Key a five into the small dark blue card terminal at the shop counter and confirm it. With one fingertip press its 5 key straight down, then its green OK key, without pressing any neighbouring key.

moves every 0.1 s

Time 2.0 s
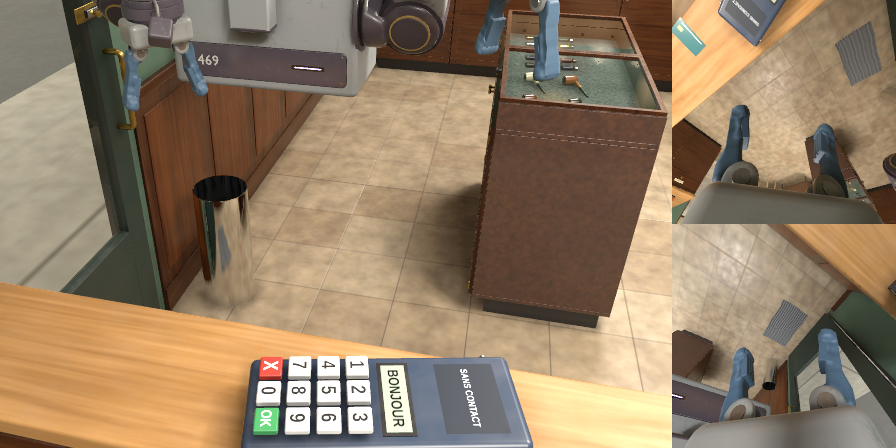C533 R448580442501600500417500445072e406513481 L543556406500600500455500589072e528507463

L500500500500500500460
L496503496499500500460
L491507490497500501460
L483513483495499502460e485502496
L477517476492499502460e480504494
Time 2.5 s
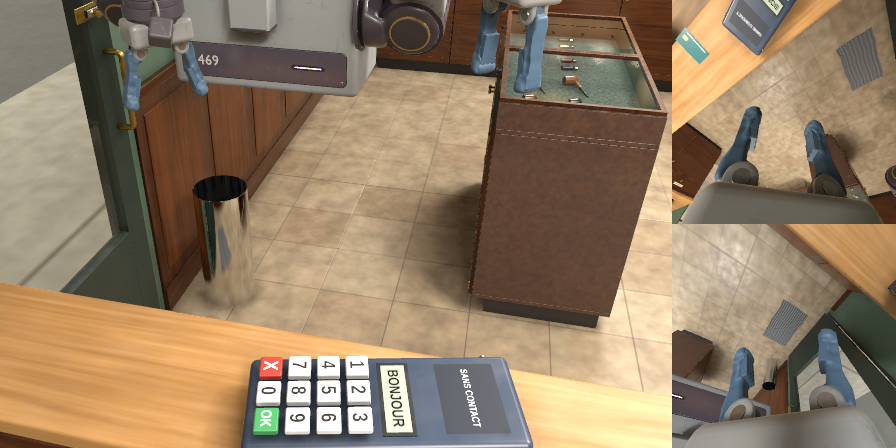C533 R448580442500600500417500445072e406513481 L540558403499600497454502589049e526507462

L471522470490499502460
L467526465488498503460
L465529463487498503500
L464530463487498504500
L464531463487498504500
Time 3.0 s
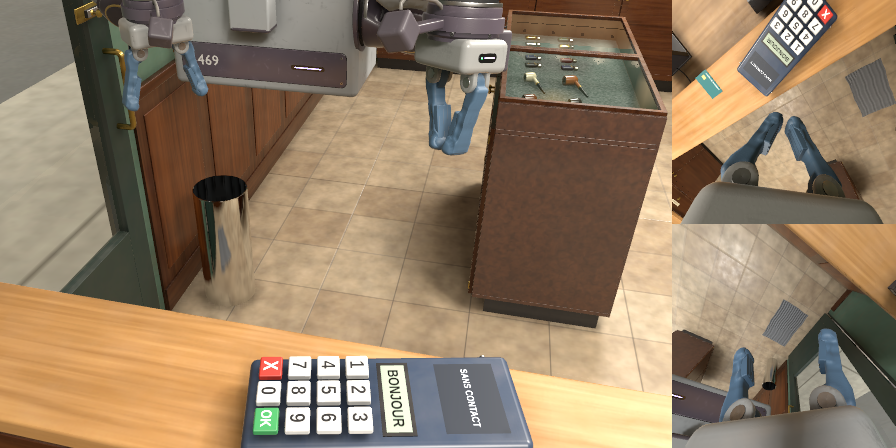C533 R448580442500600500417500445072e406513481 L524571386494598479451516586000e515512457

L465532463487498504500e481514488
L465534464487498503500e486512490
L466536465487498503500e491511490
L467537467486498503500e495511489
L469539468486498503500e496514486
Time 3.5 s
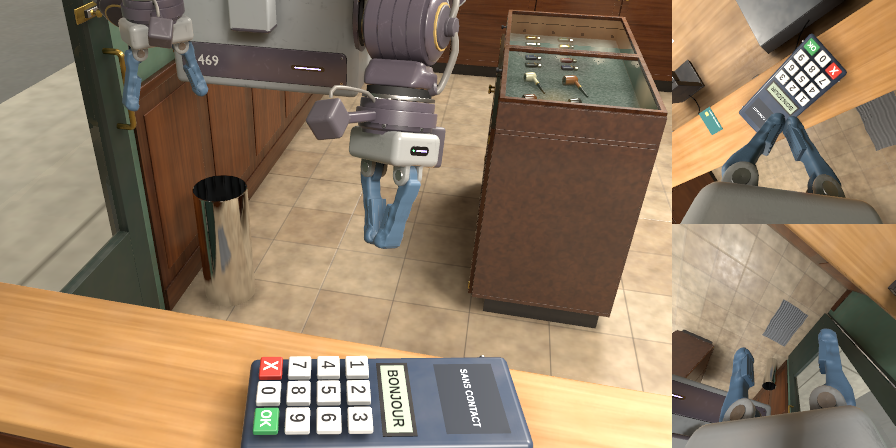C533 R448580442500600500417500445072e406513481 L509587370490592461448528580000e510518451

L472538472487498503500e496516485
L476537476488499503500e496517484
L480533481490499503500
L485528485491499502500
L490522490493499501500e498512491
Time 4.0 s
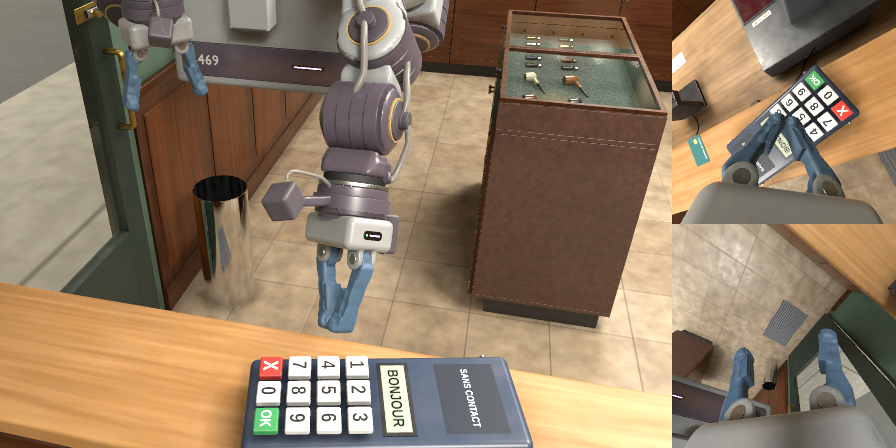C533 R448580442500600500417500445072e406513481 L500601362488585449445537575000e508526444

L493516493495499501500e501508493
L497510496e503504496
hold
L499502500499500500500
hold
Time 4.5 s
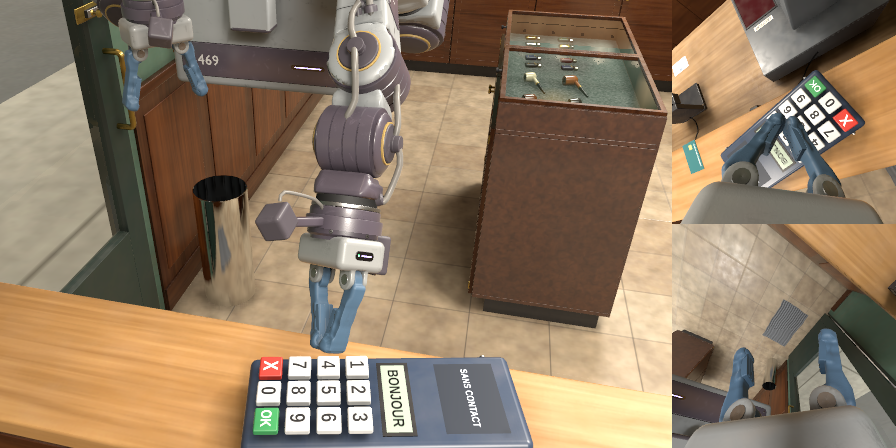C533 R448580442501600500417500445072e406513481 L499606360487582445444540573000e509528442

hold
L500501500
L501505500
L501512501
L500519501
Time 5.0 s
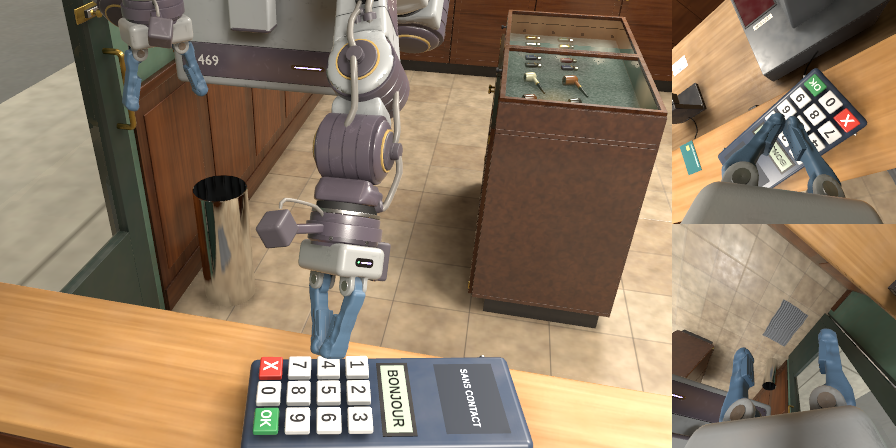C533 R448580442501600500417500445072e406513481 L499608360487582445444540573000e508529441

L500523501501500500500
L500523500
L500521500
L500519501
L500517501
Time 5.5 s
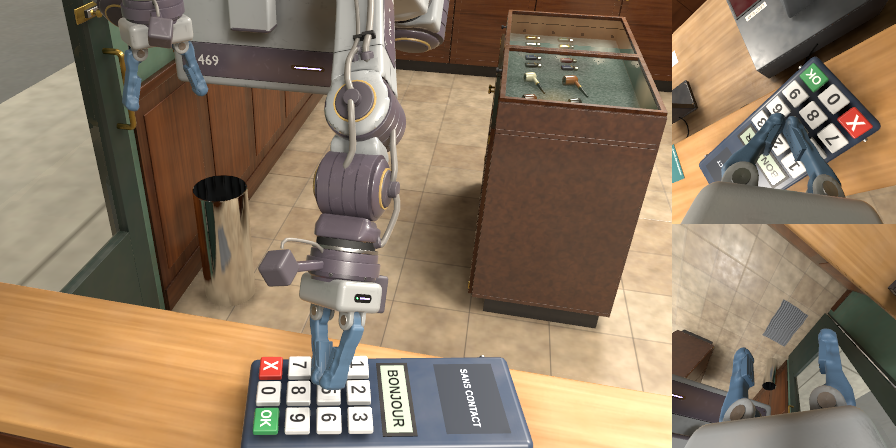C533 R448580442500600500417500445072e406513481 L499618360487583445444540573000e508534438

L500514500
L500512500
L500508500
L500503500
L500495500
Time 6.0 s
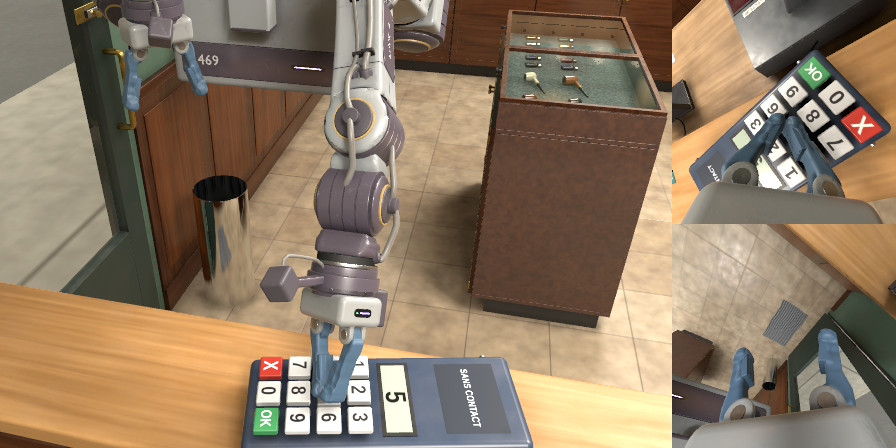C533 R448580442500600500417500445072e406513481 L499622360487583445444540573000e508536437

L499488500
L496482498500501500500
L491479494499502500500
L481481488499504501500
L473484483499504501500
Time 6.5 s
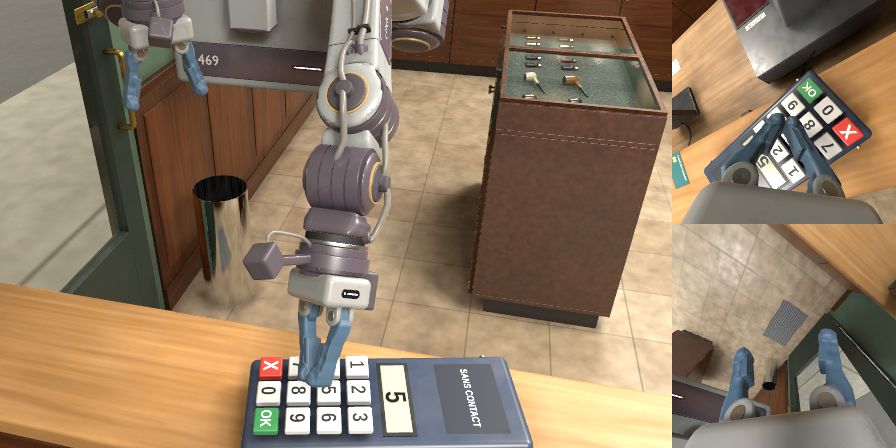C533 R448580442501600500417500445072e406513481 L494614357485582445446540574000e508534438

L470491482499504501500
L472497484499504500500
L479503488499503500500
L487506492499502500500
L494505496
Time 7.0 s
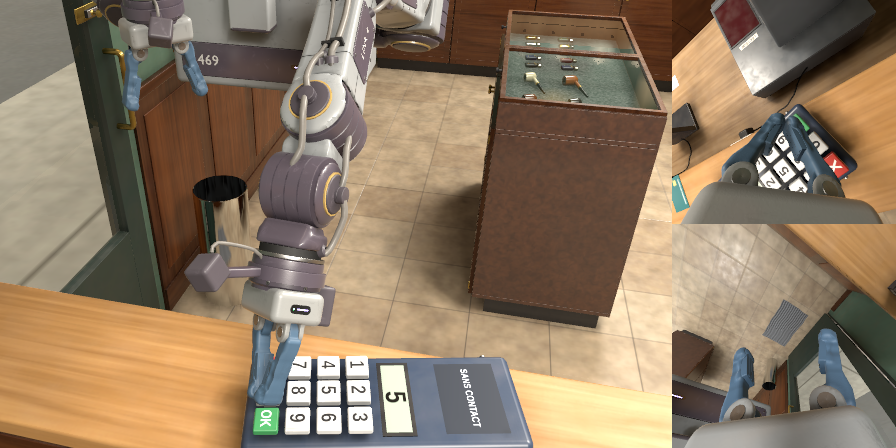C533 R448580442500600500417500445072e406513481 L484614352483582445450540576000e506540436

hold
hold
hold
L500506500
L500512500
L500516500
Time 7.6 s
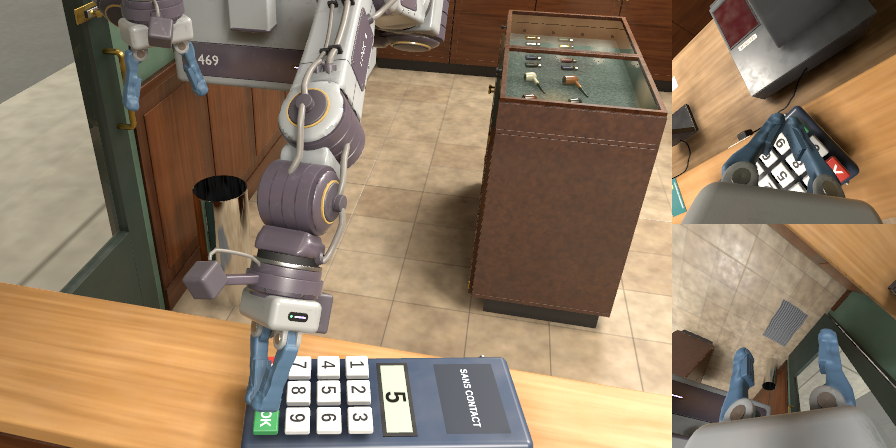C533 R448580442501600500417500445072e406513481 L484616351483582445450541576000e506542435

L500516500
L499514500
L499512500
L500508500
L500503500
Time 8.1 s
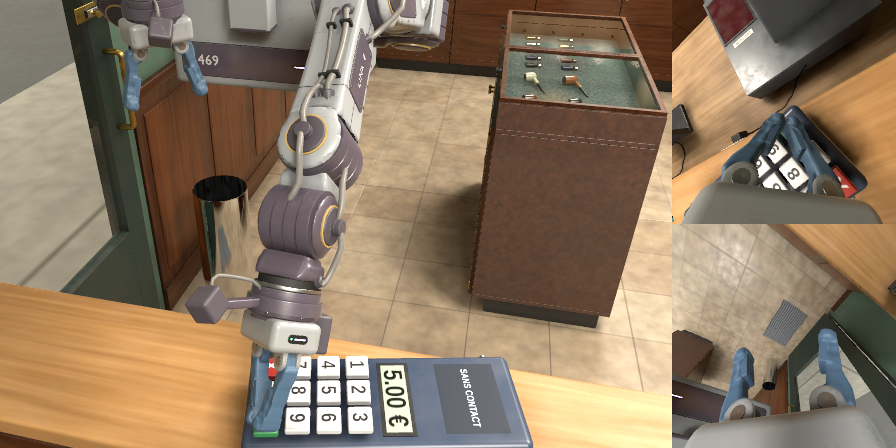C533 R448580442500600500417500445072e406513481 L484622351483582445450541576000e506546434

L500495500e497498502
L500488500
L500479500
L500475500
L500481500
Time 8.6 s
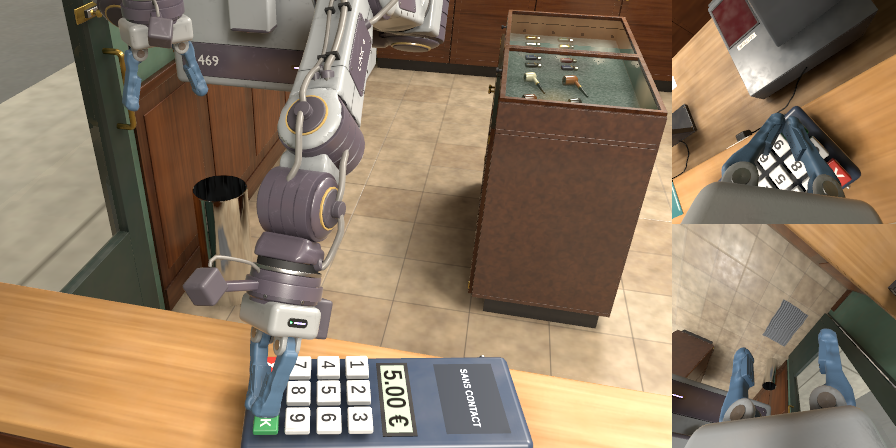C533 R448580442501600500417500445072e406513481 L484615351483582445450541576000e505542435

L500490500
hold
hold
hold
L501490502500501500540
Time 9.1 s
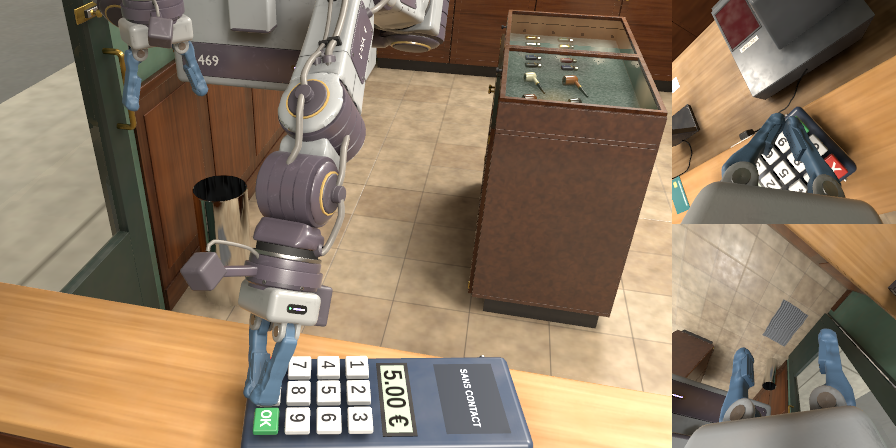C533 R448580442501600500417500445072e406513481 L484613351483582445450541576000e505541436

L502478505500501500540
L504466513501500500540
L507461521502500499540
L509461530502500499540
L511465535502500499540
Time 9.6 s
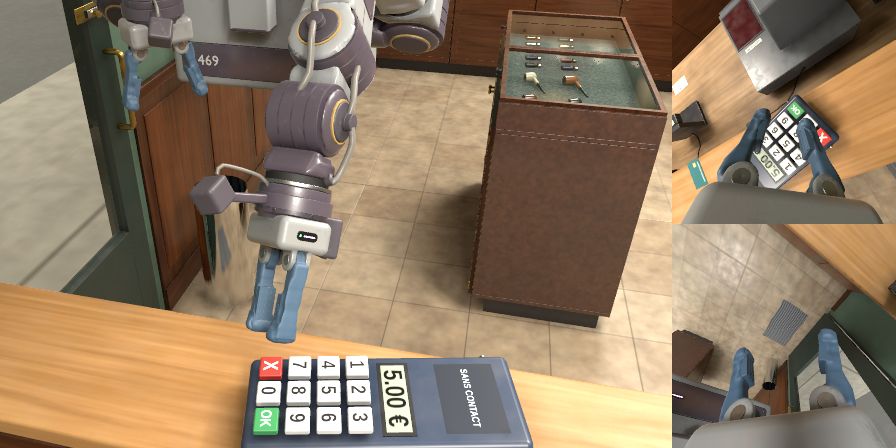C533 R448580442501600500417500445072e406513481 L487598360483582446450540577035e506528443

L511472536502500499540
L511479534503500499533
L508486527
L506491519
L503495511
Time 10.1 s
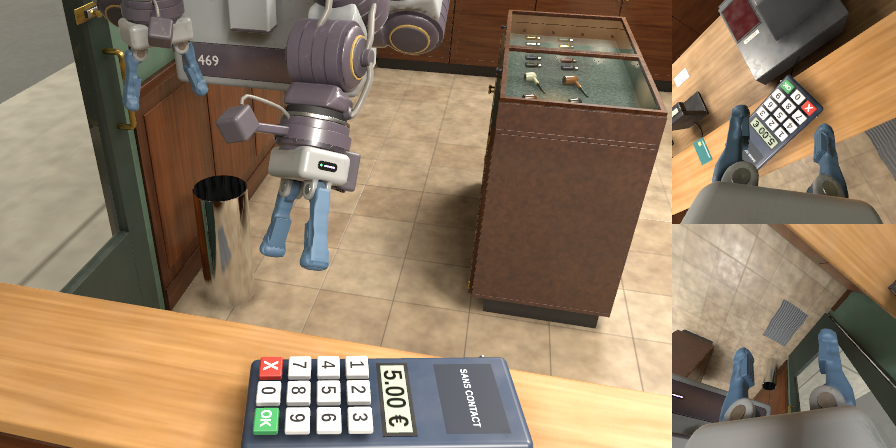C533 R448580442501600500417500445072e406513481 L490590371483583447451539578072e508516455

hold
hold
hold
hold
hold
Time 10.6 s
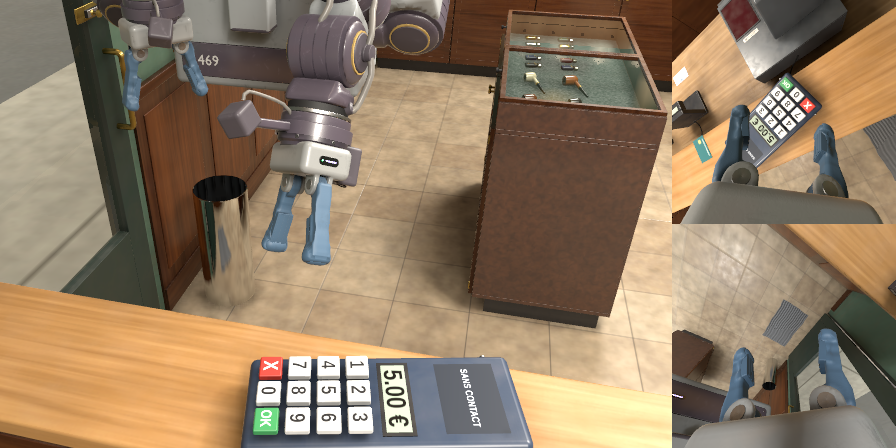C533 R448580442501600500417500445072e406513481 L491589373483584448451539578072e508515456

hold
hold
hold
hold
hold
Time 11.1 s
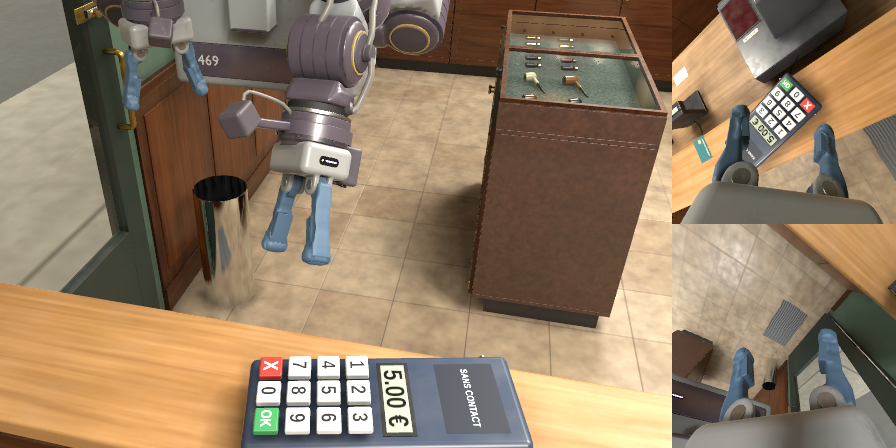C533 R448580442500600500417500445072e406513481 L491589373483584448451539578072e508515456

done
